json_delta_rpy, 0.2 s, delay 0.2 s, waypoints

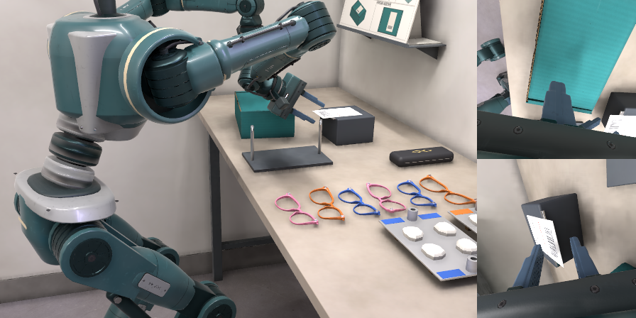R 552 -100 84, 79 -32 -52, -49 19 -85, 40. L 482 80 148, 3 -2 -100, 86 -51 4, 0. Base. Camera -430 -1098 484, 55 75 -36, 81 -59 -1

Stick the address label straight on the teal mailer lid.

{"right": {"position": {"x": 17.9, "y": -6.6, "z": 3.0}, "rotation": {"roll": 0.2, "pitch": 0.7, "yaw": -0.1}, "grip": 0.09}, "left": {"position": {"x": 0.1, "y": -0.2, "z": -0.9}}, "base": {"forward": 0.0, "left": -0.8, "turn_left": 0.0}}
